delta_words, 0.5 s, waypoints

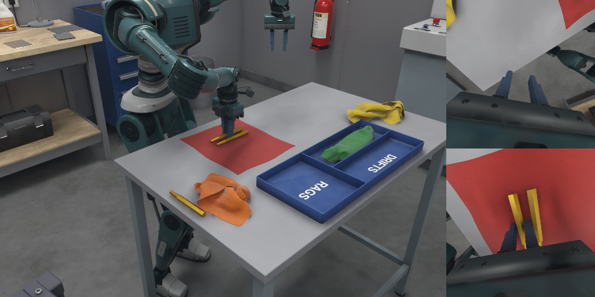R 6 648 1256, -1 100 2, 65 2 -76, 16. L 204 432 1541, 1 100 -1, -100 1 9, 34. Base. Camera 665, -1 49 87, 100 2 0

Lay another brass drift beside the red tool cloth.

R right 0 open 15 L right 0 B500500500
